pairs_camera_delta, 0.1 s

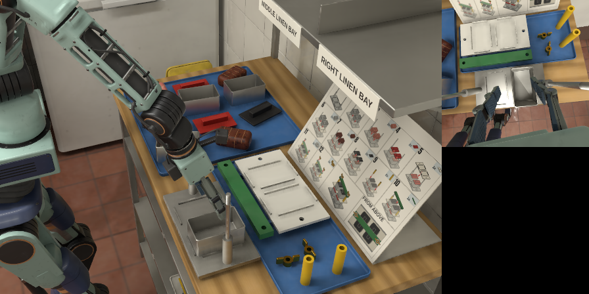R -20 116 1185, 31 64 70, 49 53 -69, 79. Base. Camera 970, 0 -77 -64

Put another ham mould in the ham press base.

position x=+37 y=-39 z=+26 rotation rx=-3.5 ry=-9.4 rz=-5.1 | base forward=+0 left=+0 turn_left=+0.0
